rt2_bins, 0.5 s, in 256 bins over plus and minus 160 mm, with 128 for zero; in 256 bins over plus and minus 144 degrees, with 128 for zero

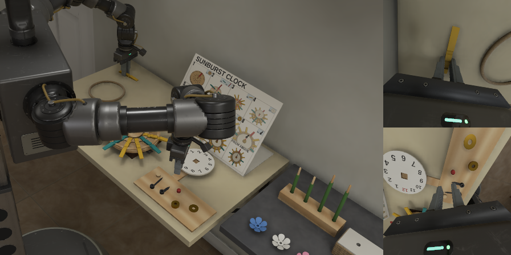R 451 -199 97, 0 0 -100, -64 -77 0, 21. L 527 523 14, 0 0 -100, -88 -48 0, 13. Base. Camera -76 -1122 1138, 40 66 -63, 89 -44 10

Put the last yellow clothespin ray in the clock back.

0 128 128 128 128 128 128 206 115 86 173 128 127 146 238 128 128 128
